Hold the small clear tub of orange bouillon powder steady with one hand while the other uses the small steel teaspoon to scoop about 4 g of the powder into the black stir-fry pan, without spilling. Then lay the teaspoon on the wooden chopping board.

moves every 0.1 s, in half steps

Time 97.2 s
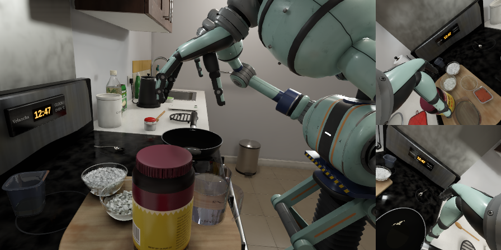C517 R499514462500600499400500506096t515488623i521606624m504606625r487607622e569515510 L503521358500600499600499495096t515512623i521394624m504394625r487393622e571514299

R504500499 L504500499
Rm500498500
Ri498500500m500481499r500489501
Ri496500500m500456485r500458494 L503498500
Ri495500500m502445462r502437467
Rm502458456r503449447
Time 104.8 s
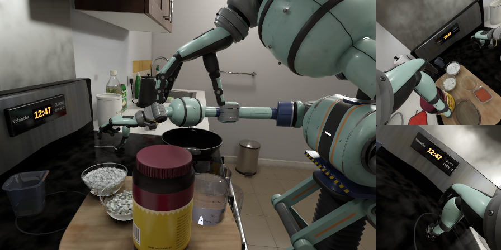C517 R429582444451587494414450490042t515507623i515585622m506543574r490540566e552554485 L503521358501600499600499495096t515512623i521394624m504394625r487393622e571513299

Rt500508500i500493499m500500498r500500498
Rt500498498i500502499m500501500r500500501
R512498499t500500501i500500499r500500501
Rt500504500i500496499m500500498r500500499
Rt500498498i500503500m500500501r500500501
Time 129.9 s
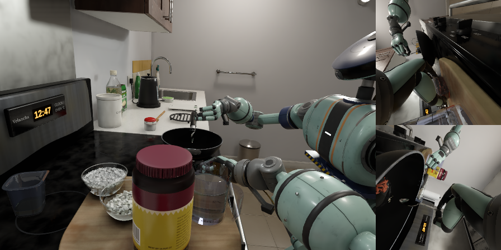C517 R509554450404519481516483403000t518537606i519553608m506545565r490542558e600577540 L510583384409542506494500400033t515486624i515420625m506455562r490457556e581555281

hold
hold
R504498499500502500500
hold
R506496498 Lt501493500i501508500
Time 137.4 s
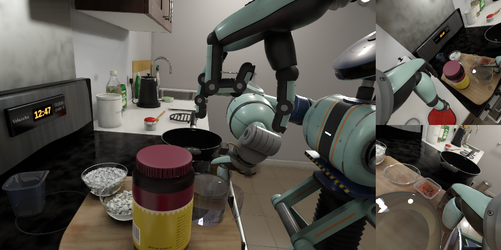C517 R523589376479597485474509596000t518536606i519553608m506545565r490542558e557529437 L515516311500600500592500461052t515500624i514408625m506456574r490460566e591525278

Rt500502500i501497498
Rt500501500i500499499
Rt500499500i500501500
hold
Rt500498500i500501500
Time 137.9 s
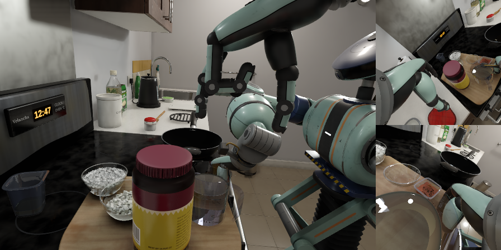C517 R523589376479597485474509596000t517535606i519554608m506545565r490542558e557529437 L515516311500600500592500461052t515500624i514408625m506456574r490460566e591525278

Ri500501500
Rt500496500i499504499
Rt500494501i499509500m500500502r500499503
Rt500495500m500501504r500499505
Rt500498500m500499506r500499505
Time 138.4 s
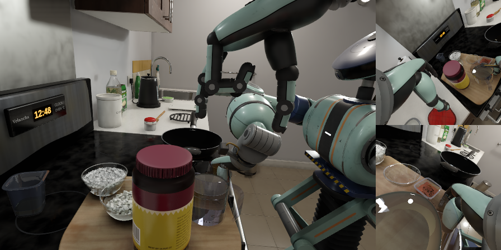C517 R523589376479597485474509596010t517529606i518563608m506545568r490541562e557529437 L515516311500600500592500461052t515500624i514408625m506456574r490460566e591525278

Rt500501500m500499506r500499505
hold
hold
Rm500500502r500500501
hold
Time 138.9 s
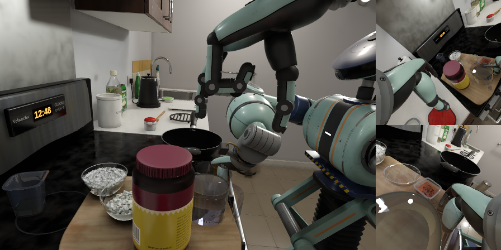C517 R523589376479597485474509596008t517531606i518564608m506544573r490540565e557529437 L515516311500600500592500461052t515500624i514408625m506456574r490460566e591525278

R504496499
R504488499
R506474501
R506450505
R510430510500498500500
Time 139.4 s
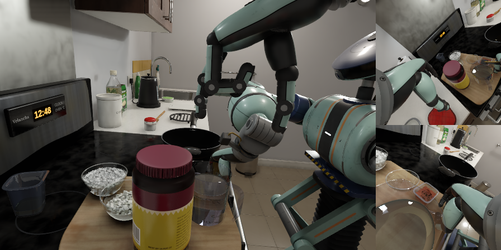C517 R523581377479597485474509596008t517531606i518564608m506543574r490540566e557526438 L515516311500600500592500461052t515500624i514408625m506456574r490460566e591525278

R511420529500490500500
R512418548500482500500e504438561
R510420569500476500500e508428586
R511422581500470500500e510434603
R510422586499466498500e521432611
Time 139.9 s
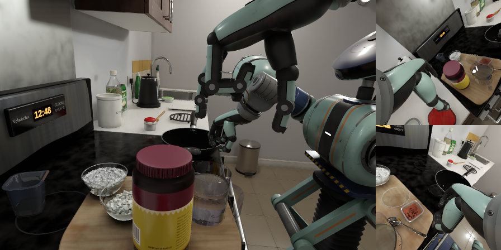C517 R525560393482596481454509589008t517531606i518564608m506543574r490540566e560509456 L515516311500600500592500461052t515500624i514408625m506456574r490460566e591525278

R512424585500466497500e537428609
R511428581500468497500e536450602
R510438569500472497500
R508464541
R503488515500496500500
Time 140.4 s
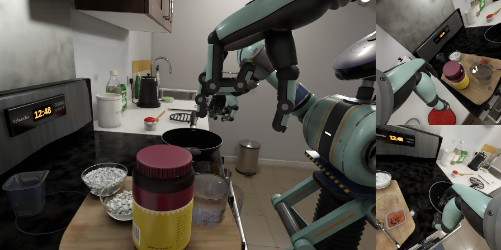C517 R527546409487597477436509576008t517531606i518564608m506543574r490540566e569496480 L515516311500600500592500461052t515500624i514408625m506456574r490460566e591525278

R502500499
hold
hold
hold
hold
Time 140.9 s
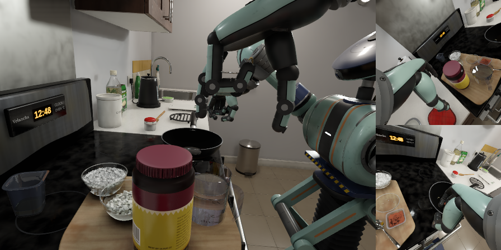C517 R527546409487597478436509576008t517531606i518564608m506543574r490540566e569496481 L515516311500600500592500461052t515500624i514408625m506456574r490460566e591525278

hold
hold
hold
hold
hold
